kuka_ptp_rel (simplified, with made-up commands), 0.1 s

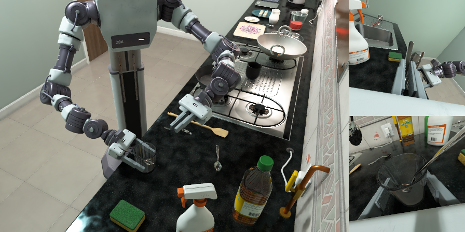R joints 32 29 -34 85 -34 -8 -140, 665 -72 46, 64 69 -34, 74 -68 0, 77. L joints 66 32 -62 77 -32 15 -114, 699 6 210, 41 -88 -24, -89 -44 8, 9. Torso joints 798. Camera 1248 -202 775, -71 28 -65, 34 94 3

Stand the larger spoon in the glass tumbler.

R: GRIP(67.0)
L: PTP_REL {A1 -1.12, A2 -2.15, A3 0.56, A4 -0.30, A5 2.55, A6 1.19, A7 -1.30}
L: GRIP(0.2)
